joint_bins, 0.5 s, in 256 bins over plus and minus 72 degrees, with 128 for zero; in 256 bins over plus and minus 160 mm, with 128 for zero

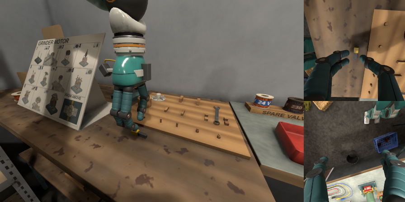R joints 78 111 -53 131 113 -88 -47, 304 -357 195, 0 0 -100, 0 100 0, 126, tips 0 -75 146, 12 74 147, -12 74 147. L joints 114 85 -116 140 -92 61 91, 308 254 53, 1 0 -100, 95 31 1, 24, tips 0 21 145, 12 -20 147, -12 -20 146. Torso joints 471. Base. Head 44 23. Camera 174 65 198, 66 65 -38, 70 -71 0

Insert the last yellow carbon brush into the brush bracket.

128 128 128 128 128 128 128 255 128 128 128 128 128 128 128 128 128 130 127 124 127 126 125 128 49 128 128 128 128 128 128 128 128 128 128 128 128 128 128 128
